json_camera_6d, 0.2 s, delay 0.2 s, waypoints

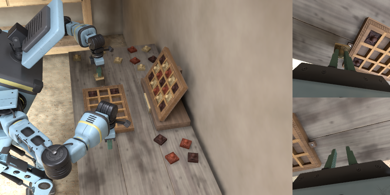R -169 211 1509, -3 76 65, 22 64 -74, 30. L -273 -141 1894, -3 75 66, 35 62 -70, 18. Base. Camera 1238, 3 -75 -66
{"right": {"position": [-0.169, 0.211, 1.509], "rotation": [0.976, -0.119, 0.185, 0.217, 0.641, -0.736], "gripper": 0.030}, "left": {"position": [-0.273, -0.141, 1.894], "rotation": [0.935, -0.211, 0.285, 0.353, 0.624, -0.697], "gripper": 0.018}, "base": [0.000, 0.000, 0.000]}

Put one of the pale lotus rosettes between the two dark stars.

{"right": {"position": [-0.169, 0.212, 1.510], "rotation": [0.974, -0.122, 0.192, 0.225, 0.647, -0.728], "gripper": 0.030}, "left": {"position": [-0.243, -0.083, 1.839], "rotation": [0.957, -0.167, 0.235, 0.287, 0.637, -0.715], "gripper": 0.000}, "base": [0.000, 0.000, 0.000]}
